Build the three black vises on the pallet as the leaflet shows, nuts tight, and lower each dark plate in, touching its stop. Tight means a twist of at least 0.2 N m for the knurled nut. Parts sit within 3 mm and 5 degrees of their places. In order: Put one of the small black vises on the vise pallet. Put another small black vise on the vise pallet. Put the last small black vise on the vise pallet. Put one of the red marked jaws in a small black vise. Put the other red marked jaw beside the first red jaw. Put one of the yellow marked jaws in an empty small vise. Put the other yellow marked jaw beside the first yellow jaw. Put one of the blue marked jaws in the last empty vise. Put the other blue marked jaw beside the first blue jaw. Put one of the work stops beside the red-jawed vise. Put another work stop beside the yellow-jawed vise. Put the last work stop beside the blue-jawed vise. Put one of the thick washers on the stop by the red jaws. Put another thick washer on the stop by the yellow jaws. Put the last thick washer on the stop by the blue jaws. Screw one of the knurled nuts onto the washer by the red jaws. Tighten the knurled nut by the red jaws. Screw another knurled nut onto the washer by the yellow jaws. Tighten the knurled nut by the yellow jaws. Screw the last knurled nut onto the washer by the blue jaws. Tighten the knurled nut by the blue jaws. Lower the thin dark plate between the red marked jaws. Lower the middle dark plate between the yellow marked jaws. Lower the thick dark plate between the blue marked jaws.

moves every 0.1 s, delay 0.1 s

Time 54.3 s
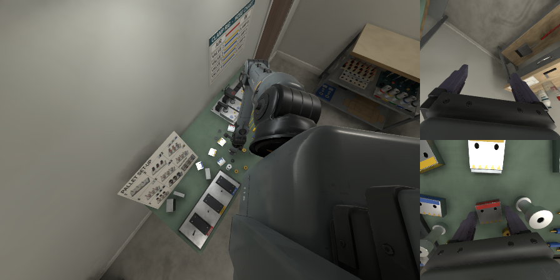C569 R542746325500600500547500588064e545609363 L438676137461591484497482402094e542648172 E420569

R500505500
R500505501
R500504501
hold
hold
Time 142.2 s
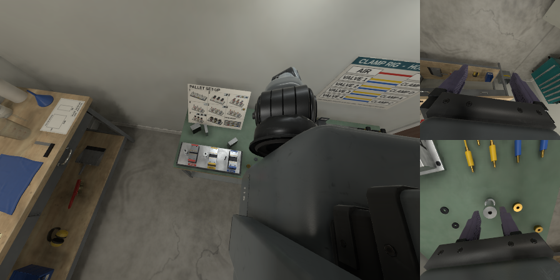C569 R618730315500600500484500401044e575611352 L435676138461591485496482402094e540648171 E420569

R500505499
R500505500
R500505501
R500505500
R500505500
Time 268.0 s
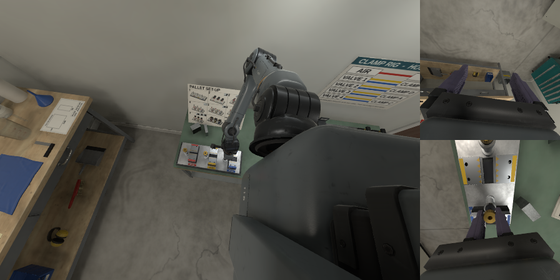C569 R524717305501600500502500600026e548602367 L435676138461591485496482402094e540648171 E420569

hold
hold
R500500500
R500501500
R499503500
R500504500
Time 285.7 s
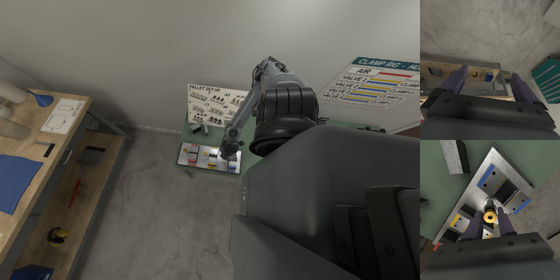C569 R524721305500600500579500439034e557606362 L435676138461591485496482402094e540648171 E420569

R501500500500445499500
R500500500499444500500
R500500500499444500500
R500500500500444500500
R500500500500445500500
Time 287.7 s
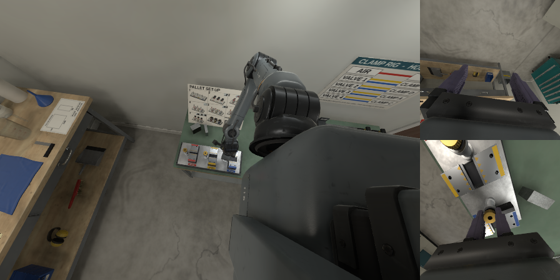C569 R524721305500600500556500583026e550604365 L435676138461591485496482402094e540648171 E420569

R500500500501555500500
R500500500501556500500
R499500500500556500500
R499500500500556500500
R499500500500555500500
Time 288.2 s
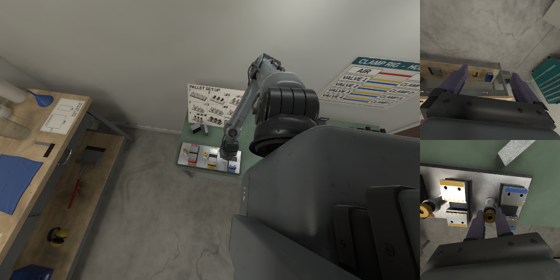C569 R524721305500600500600500491026e554605364 L435676138461591485496482402094e540648171 E420569

R499500500500555500500
R499500500500556500500
R499500500500556500500
R499500500500556500500
R499500500500556500500
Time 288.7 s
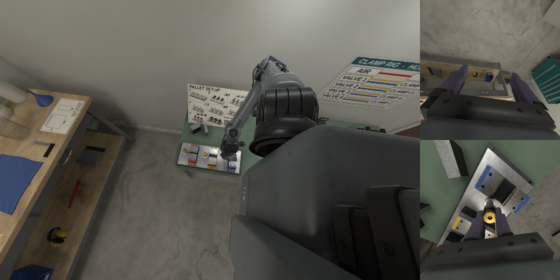C569 R524721305500600500539500408026e560607362 L435676138461591485496482402094e540648171 E420569

R499500500500555500500
R499500500500555500500e509504494
R499500500500556500500
R499501500500556500500
R499501500500556500500
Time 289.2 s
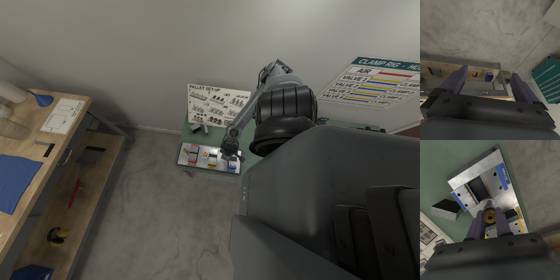C569 R524721305500600500438500421026e567608358 L435676138461591485496482402094e540648171 E420569

R499501500500555500500
R499501500500555500500e517506488
R499501500500543500500
R499500500500521500500
hold
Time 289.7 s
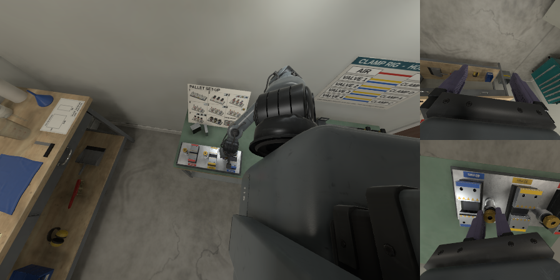C569 R524721305500600500400500492026e574611353 L435676138461591485496482402094e540648171 E420569

hold
R499500500500500500514
R499500500500500500508
hold
hold
R501501500500495499500
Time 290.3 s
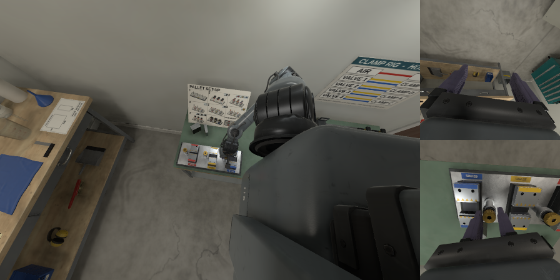C569 R524721305500600500400500492034e574611353 L435676138461591485496482402094e540648171 E420569

R501501500500476500500
R500500500500455500500
R500499501500446500500
R500500500500445500500
R501500500500444500500
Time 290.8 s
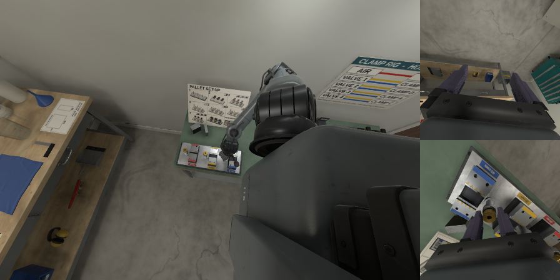C569 R524721305500600500436500423034e567609358 L435676138461591485496482402094e540648171 E420569

R500500500500445500500
R500500500500445500500
R500500499500444499500
R500500500500444499500
R500500501500444500500
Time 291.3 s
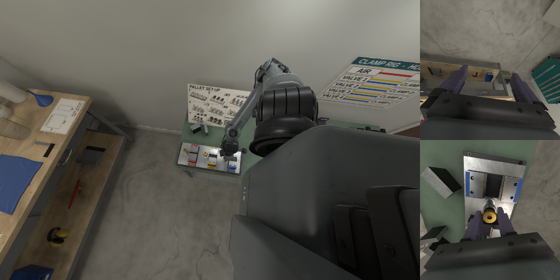C569 R524721305500600500536500407034e560607361 L435676138461591485496482402094e540648171 E420569

R501500500499444500500
R500500499499445500500
R499500500500445500500
R500500500500445500500
R500500500500444500500
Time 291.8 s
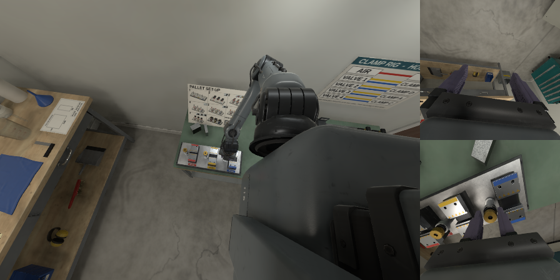C569 R524721305500600500599500487034e555606363 L435676138461591485496482402094e540648171 E420569

R500500500500444500500
R500500500500445500500
R500500500500445500500
R500500500500444500500
R500500500500444500500
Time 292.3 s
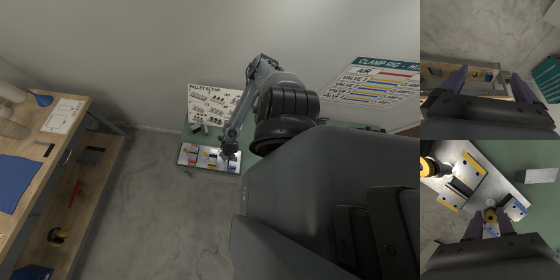C569 R524721305500600500558499581034e550605365 L435676138461591485496482402094e540648171 E420569

R500500500499445500500e489496503
R500500500499448500466
R500500501500468500500
R501500500
R500500499500499500500
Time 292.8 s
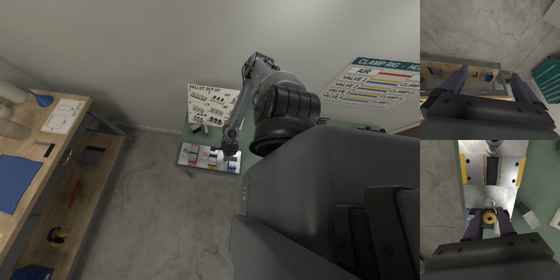C569 R524721305500600500491500600033e547604365 L435676138461591485496482402094e540648171 E420569

R500500500
hold
R500500500500504500500
R500500500500524500500
R500500500500545500500
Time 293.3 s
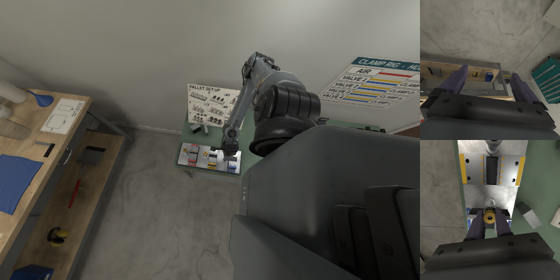C569 R524721305500600500507500600026e548604365 L435676138461591485496482402094e540648172 E420569

R500500500500554500500
R500500500500555500500
R500500500500555500500
R500500500500556500500
R499500500500556500500
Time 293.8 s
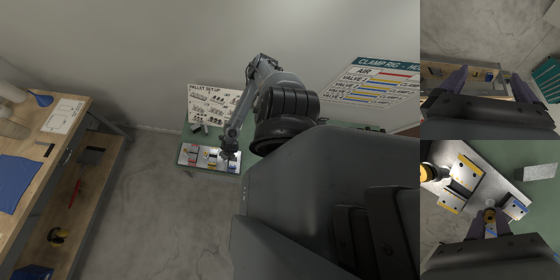C569 R524721305500600500590500543026e552605364 L435676138461591485496482402094e540648172 E420569

R499500500500556500500
R499500500501556500500
R499500500500555500500
R499500500500555500500
R499500500500556500500
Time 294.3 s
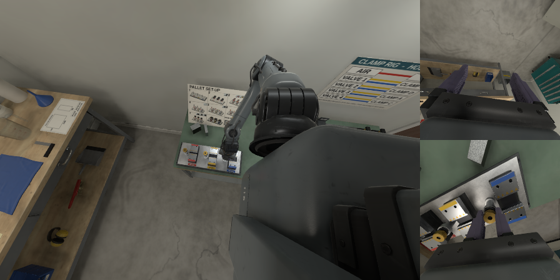C569 R524722305500600500581500442026e557606363 L435676138461591485496482402094e540648172 E420569

R499500500500556500500
R499500500500556500500
R499500500500556500500e508503496
R499500500500556500500
R499500500500556500500
